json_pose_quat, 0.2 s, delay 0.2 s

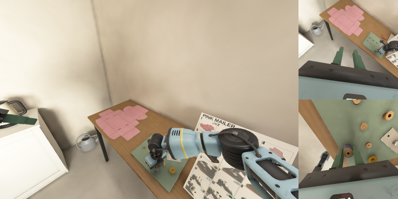R 459 -30 842, 0 -1 -100, 62 -79 1, 29. L 374 414 1253, 66 -16 -73, -23 -97 1, 30. Base. Camera 117 2 1464, 89 2 -45, 2 -100 0
{"right": {"position": [0.459, -0.030, 0.842], "rotation": [0.004, 0.945, 0.327, 0.000], "gripper": 0.029}, "left": {"position": [0.374, 0.414, 1.253], "rotation": [0.046, 0.924, -0.109, 0.365], "gripper": 0.030}, "base": [0.000, 0.000, 0.000]}

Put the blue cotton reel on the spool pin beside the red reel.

{"right": {"position": [0.451, -0.044, 0.878], "rotation": [0.004, 0.955, 0.296, 0.000], "gripper": 0.026}}
